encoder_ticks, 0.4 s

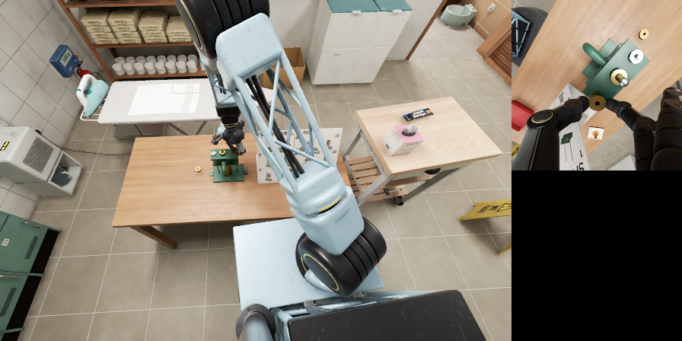R joints -32 43 -14 115 24 24 -32, 607 206 1039, 0 0 -100, 85 53 0, 25, tips 0 -25 175, 30 116 165, 0 24 177, -30 118 162. Torso joints 746. Base. Camera 6 193 1880, 49 -7 -87, -15 -99 0
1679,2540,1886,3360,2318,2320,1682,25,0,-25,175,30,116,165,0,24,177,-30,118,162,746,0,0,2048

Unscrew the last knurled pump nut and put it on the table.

1665,2543,1870,3360,2343,2324,1716,30,0,-28,175,30,120,162,0,26,178,-30,123,157,747,0,0,2048
